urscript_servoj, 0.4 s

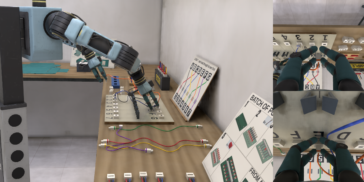R joints 59 36 -87 87 34 -74 1, 565 -220 44, 43 -27 -86, 50 87 -3, 4, tips 19 -10 131, 19 10 131, -19 12 132, -19 -13 132. L joints 72 56 -95 126 47 -59 -40, 447 118 135, 42 -25 -87, 50 86 0, 3, tips 18 10 132, 19 -10 131, -19 -13 132, -19 13 132. Torso joints 760. Base. Camera -449 -1480 509, 56 79 -24, 82 -57 3
servoj([1.0338, 0.6349, -1.5106, 1.5138, 0.5910, -1.2928, 0.0214]) # right
rq_move(246) # right
set_thumb([0.019, -0.010, 0.131]) # right
set_index([0.019, 0.010, 0.131]) # right
set_middle([-0.019, 0.012, 0.132]) # right
set_ring([-0.019, -0.013, 0.132]) # right
servoj([1.2540, 0.9761, -1.6632, 2.1976, 0.8252, -1.0347, -0.6977]) # left
rq_move(247) # left
set_thumb([0.018, 0.010, 0.132]) # left
set_index([0.019, -0.010, 0.131]) # left
set_middle([-0.019, -0.013, 0.132]) # left
set_ring([-0.019, 0.013, 0.132]) # left
set_torso([0.760])
set_base([0.000, 0.000, 0.0000])

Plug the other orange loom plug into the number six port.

servoj([1.0283, 0.6310, -1.5124, 1.5058, 0.5865, -1.2867, 0.0230]) # right
rq_move(165) # right
set_thumb([0.019, -0.028, 0.131]) # right
set_index([0.019, 0.028, 0.131]) # right
set_middle([-0.019, 0.000, 0.119]) # right
set_ring([-0.019, 0.000, 0.119]) # right
servoj([1.2532, 0.9772, -1.6635, 2.1987, 0.8244, -1.0342, -0.6973]) # left
rq_move(248) # left
set_middle([-0.019, 0.025, 0.107]) # left
set_ring([-0.019, -0.024, 0.107]) # left
set_base([0.000, 0.000, 0.0001])
